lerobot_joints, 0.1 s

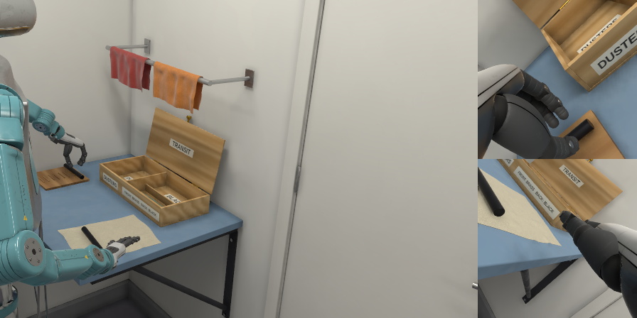R joints -4 46 -45 101 -18 -3 46, 330 -158 819, 31 28 -91, 67 62 42, 30, tips 56 104 75, 26 143 97, 4 154 102. L joints -18 76 -16 93 30 -21 56, 369 538 877, 4 1 -100, -97 -23 -5, 23, tips 15 -28 124, 21 -66 125, 4 -66 125. Torso joints 425. Base. Camera -52 -1382 1675, 49 80 -36, 87 -49 9
{"right_j1.pos": -4.0, "right_j2.pos": 46.1, "right_j3.pos": -45.4, "right_j4.pos": 101.3, "right_j5.pos": -17.7, "right_j6.pos": -2.5, "right_j7.pos": 45.9, "right_grip.pos": 31, "right_thumb_x.pos": 55.5, "right_thumb_y.pos": 103.8, "right_thumb_z.pos": 74.7, "right_index_x.pos": 26.5, "right_index_y.pos": 143.5, "right_index_z.pos": 97.1, "right_middle_x.pos": 4.3, "right_middle_y.pos": 153.7, "right_middle_z.pos": 101.7, "left_j1.pos": -18.5, "left_j2.pos": 75.8, "left_j3.pos": -16.2, "left_j4.pos": 92.9, "left_j5.pos": 30.3, "left_j6.pos": -21.3, "left_j7.pos": 56.0, "left_grip.pos": 24, "left_thumb_x.pos": 15.3, "left_thumb_y.pos": -27.6, "left_thumb_z.pos": 124.2, "left_index_x.pos": 21.3, "left_index_y.pos": -65.9, "left_index_z.pos": 125.2, "left_middle_x.pos": 3.9, "left_middle_y.pos": -66.0, "left_middle_z.pos": 125.3, "t1.pos": 425.2, "forward.pos": 0.0, "left.pos": 0.0, "turn_left.pos": 0.0}

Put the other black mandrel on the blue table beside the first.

{"right_j1.pos": -4.0, "right_j2.pos": 46.1, "right_j3.pos": -45.4, "right_j4.pos": 101.3, "right_j5.pos": -17.7, "right_j6.pos": -2.5, "right_j7.pos": 45.9, "right_grip.pos": 31, "right_thumb_x.pos": 55.4, "right_thumb_y.pos": 104.0, "right_thumb_z.pos": 74.8, "right_index_x.pos": 26.4, "right_index_y.pos": 143.4, "right_index_z.pos": 97.1, "right_middle_x.pos": 4.4, "right_middle_y.pos": 153.2, "right_middle_z.pos": 102.6, "left_j1.pos": -10.5, "left_j2.pos": 76.2, "left_j3.pos": -25.1, "left_j4.pos": 84.9, "left_j5.pos": 38.7, "left_j6.pos": -15.4, "left_j7.pos": 48.2, "left_grip.pos": 24, "left_thumb_x.pos": 15.4, "left_thumb_y.pos": -27.0, "left_thumb_z.pos": 124.3, "left_index_x.pos": 21.3, "left_index_y.pos": -65.9, "left_index_z.pos": 125.3, "left_middle_x.pos": 3.9, "left_middle_y.pos": -65.9, "left_middle_z.pos": 125.3, "t1.pos": 425.1, "forward.pos": 0.0, "left.pos": 0.0, "turn_left.pos": 0.0}
